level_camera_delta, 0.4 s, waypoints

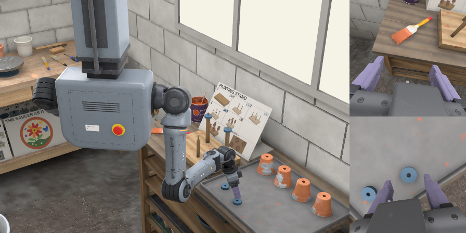R 265 1377 1796, 27 96 3, 10 0 -100, 64. L -281 1280 2318, 64 65 41, 54 1 -84, 94. Base. Camera 2300, 0 48 88, 100 1 0

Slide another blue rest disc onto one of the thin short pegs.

R511550500500501501500 L500500500
